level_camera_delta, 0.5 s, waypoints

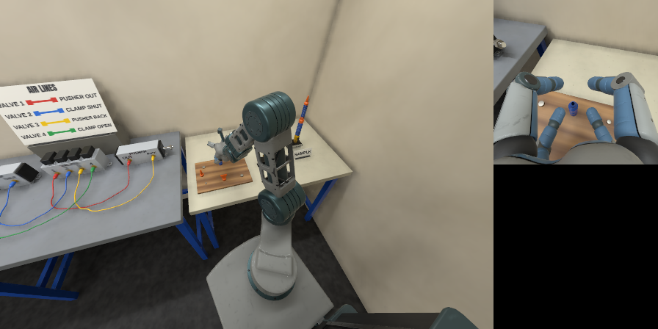R -146 604 658, -40 59 70, 82 57 0, 62, tips 0 -40 157, 40 0 158, 0 41 157, -40 0 157. Base. Camera 742, 0 74 67, 100 0 0

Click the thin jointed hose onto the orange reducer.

R495506497501500502497t500503500i497500500m500497500r503500500 B500500500
